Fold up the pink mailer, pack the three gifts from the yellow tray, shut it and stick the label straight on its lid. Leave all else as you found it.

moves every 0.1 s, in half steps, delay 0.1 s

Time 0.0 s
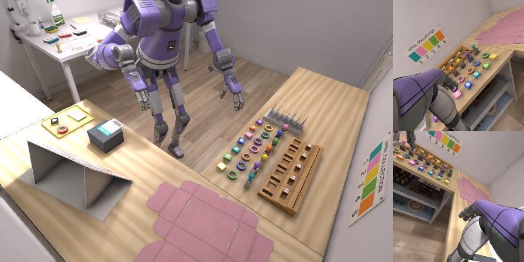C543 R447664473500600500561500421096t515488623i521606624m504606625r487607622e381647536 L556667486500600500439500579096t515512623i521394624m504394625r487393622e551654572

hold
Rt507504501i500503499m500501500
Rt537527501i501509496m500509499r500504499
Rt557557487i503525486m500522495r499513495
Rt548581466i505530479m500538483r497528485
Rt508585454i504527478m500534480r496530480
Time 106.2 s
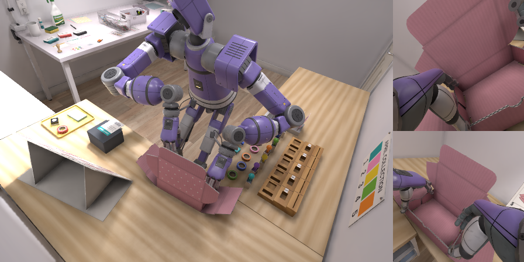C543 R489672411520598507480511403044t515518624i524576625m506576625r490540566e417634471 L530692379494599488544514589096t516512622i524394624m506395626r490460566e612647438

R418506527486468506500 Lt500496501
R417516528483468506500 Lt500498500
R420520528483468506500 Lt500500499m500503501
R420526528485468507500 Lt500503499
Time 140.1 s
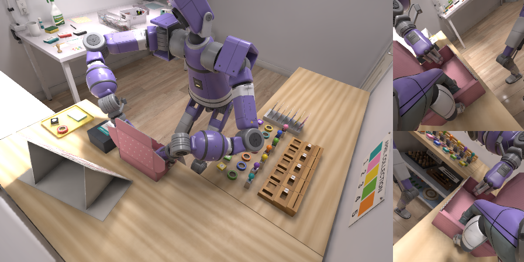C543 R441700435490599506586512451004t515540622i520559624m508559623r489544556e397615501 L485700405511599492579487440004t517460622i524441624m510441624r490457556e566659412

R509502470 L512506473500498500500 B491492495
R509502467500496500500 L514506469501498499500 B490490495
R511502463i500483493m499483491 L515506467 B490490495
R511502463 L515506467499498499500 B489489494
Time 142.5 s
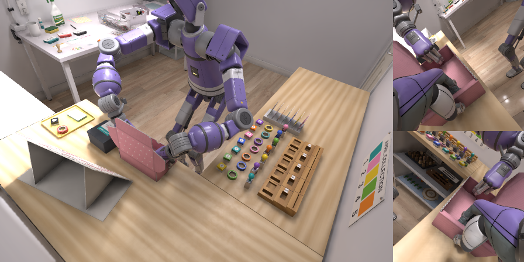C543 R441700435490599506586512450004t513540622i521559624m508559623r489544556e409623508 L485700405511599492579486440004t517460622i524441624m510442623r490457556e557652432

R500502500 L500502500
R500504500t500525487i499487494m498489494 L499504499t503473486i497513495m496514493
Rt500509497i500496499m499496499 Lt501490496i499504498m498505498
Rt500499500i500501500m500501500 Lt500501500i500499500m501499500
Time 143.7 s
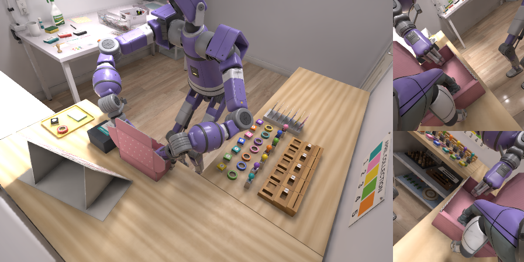C543 R441700435490599506586512450029t514526623i522571625m508568624r490541558e409623508 L485700405511599492579487440029t516474623i524429625m509432624r490457559e557652432

R499502501499500496500m499501501 L500502500504500504500m498499501r500501510
R500500500497500492500i500499500r500500508 L500500503509500508500i500501500r500499509
R500498500496498490500m499500500r500501508 L500500503510500510500r500499508
R503496500496498487500r499502507 L499498504510500510500
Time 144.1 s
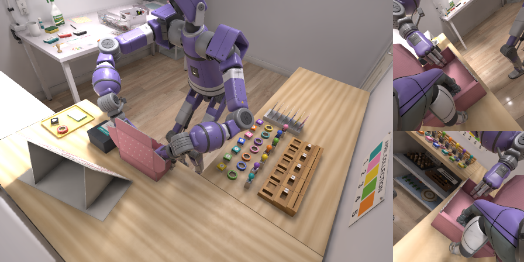C543 R441698435493600503586507450031t515523624i523570625m507570625r490539566e407624510 L484698406506600494579492440032t515477624i524431625m507430625r490461567e558652432

R503496500494500483500r499502505 L499496504513500512500
R503496500491500480500 L500496503514502517500r500499502
R500496500491500486500r500501501 L500496500510502513500r500501501
R500498500497500494500r500500498 L500498500504500504500r500500496
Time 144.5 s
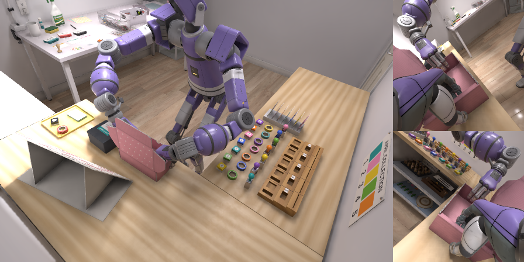C543 R442697435504600498587496451031t515524624i523570625m506570625r490541572e406628514 L484697407496600502579504439032t515476624i524430625m507430625r490460572e559653433

Rr500499496 Lr500500495
Rr500499495 Lr500499495
hold
hold
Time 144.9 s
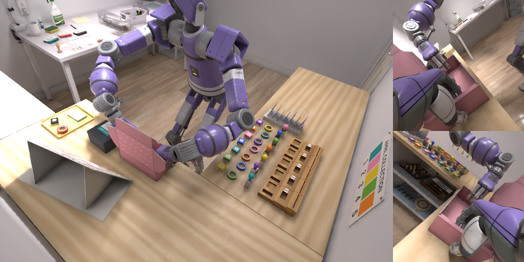C543 R442697435506600497587493451031t515524624i523570625m506570625r490540568e406629514 L484697407494600504579507439032t515476624i524430625m507430625r490460567e559653434

hold
R500500503
L500502503
hold
L500500500
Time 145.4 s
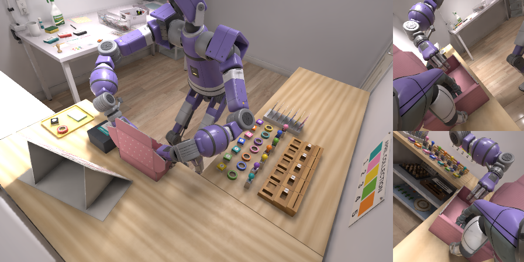C543 R442697435506600497587493451031t515524624i523570625m506570625r490540566e406628515 L484697407495600504579507439032t515476624i524430625m507430625r490460566e559653434

hold
hold
Re504524507
Re509544511
R500502500e512546511
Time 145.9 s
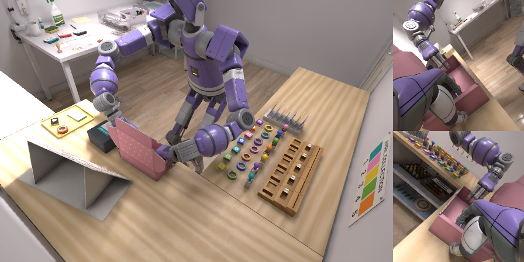C543 R442697435506600497587493451031t515524624i523570625m506570625r490540566e406630515 L484697407495600504579507439032t515476624i524430625m507430625r490460566e559653434

Re513544510
Re517544508
Re520544508
Re523542505
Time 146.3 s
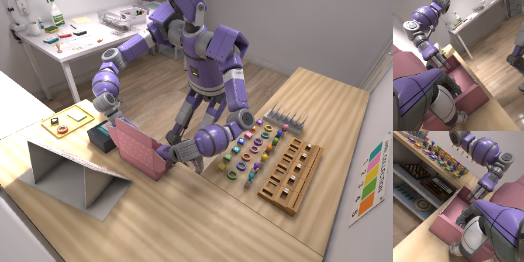C543 R442697435506600497587493451031t515524624i523570625m506570625r490540566e409640518 L484697407495600504579507439032t515476624i524430625m507430625r490460566e559653434

Re518534504
R499500499
hold
hold
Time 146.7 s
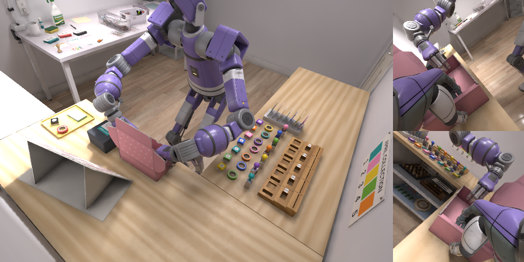C543 R442697435506600497587493451031t515524624i523570625m506570625r490540566e413647518 L484697407495600504579507439032t515476624i524430625m507430625r490460566e559653434

hold
R500456500 L500458500
R497416503500502500500t500497500i500503500m500503500 L500420500500498500500
R485410513499516499500t500491500i500509500m500509500 L501428499500486500500
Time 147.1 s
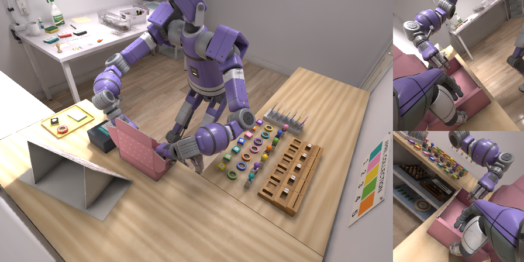C543 R442691435506600496587493451031t515523624i523570625m506570625r490540566e412646518 L484691407494600504579507439032t515476624i524430625m507430625r490460566e560652433

R468428525499530499500t500486500i500514500m500514500 L503460500500472500500
R450448535499536499500t500486500i500514500m500514500 L504474499500466500500
R441468541499536499500 L504476499501466501500
R434484545499536499500 L504476499503464500500
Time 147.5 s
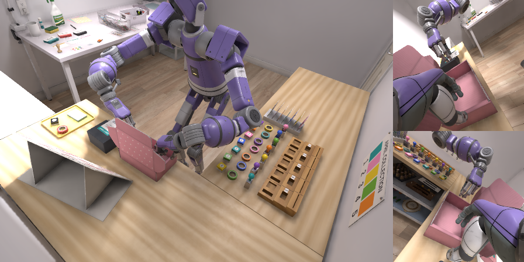C543 R433677441505600494574492433062t515509624i523585625m506585625r490540566e404641528 L484682407494600503590507457032t515476624i524430625m507430625r490460566e565649433

R432494545497536500500 L504476499501464499500
R430500547497538500500 L503476497500466500500
R429502548499538499500e482488580 L504476499500466500500
R432506548499536499500e487486574 L504476499500466500500
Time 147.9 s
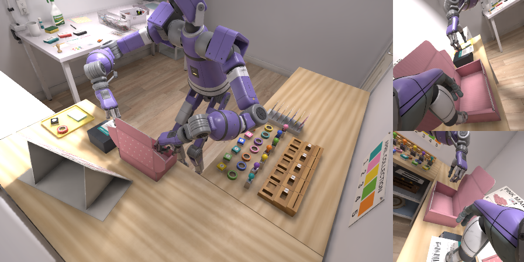C543 R418675451504600491552490415066t515506624i523587625m506587625r490540566e398640545 L485676406493600502598507482032t515476624i524430625m507430625r490460566e572647434

R430508547497536500500e493486574 L506476497500464500500
R433508547497536500500 L508476497500464500500
R432510548499536499500 L508478497500466500500
R432508545499536499500 L510478496500466500500
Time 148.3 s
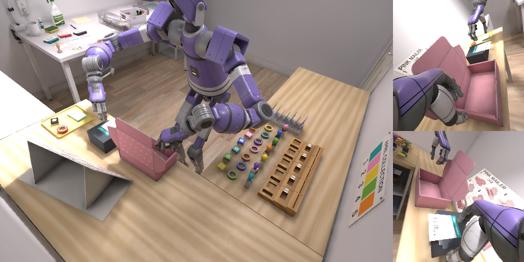C543 R401677462501599488523488403066t515506624i523587625m506587625r490540566e396636564 L487670406493600500599507512032t515476624i524430625m507430625r490460566e579644436

R432510545499536499500 L513480496501466499500
R432508545497536500500 L513480496501466499500
R430510547499538501500 L515480495499464499500
R433510547499536501500 L515482495499466499500
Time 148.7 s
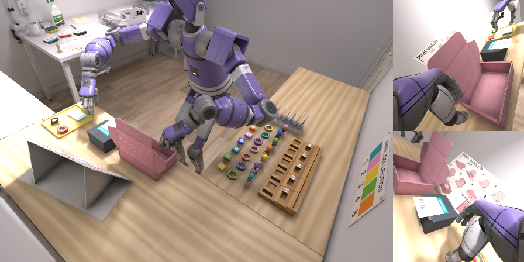C543 R386679472498599487495486401066t515506624i523587625m506587625r490540566e397633576 L490666404494600498592506538032t515476624i524430625m507430625r490460566e582641436

R430510547499536499500 L515482495500466500500
R430510547499536499500 L517482494501464499500
R433510544497536500500 L515482493501466499500
R432510545497538500500 L515482493500466500500
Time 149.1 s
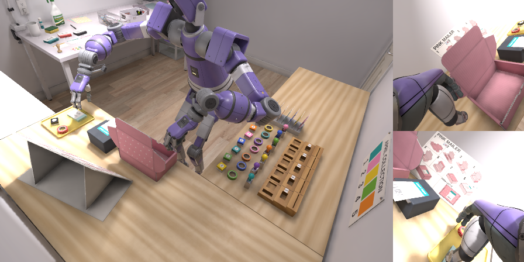C543 R372681481496599486471485405066t515506624i523587625m506587625r490540566e398630582 L493662403495600497581505559032t515476624i524430625m507430625r490460566e584640437

R437508542499534501500 L515486495500468500500
R461504526500520500500 L510490498500480500500
R489504509500506500500
hold
